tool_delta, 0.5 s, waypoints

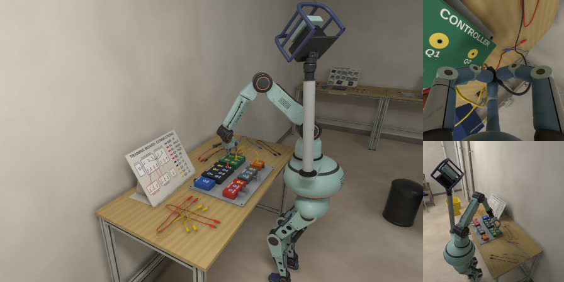R 124 733 1607, 19 70 68, 22 -71 67, 8, tips 0 -9 129, 13 6 132, -12 5 132. Base. Camera 1661, 0 39 92, 100 0 0

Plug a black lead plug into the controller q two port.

R495485513494498498492t500500501i486497490m514499490 B500500500
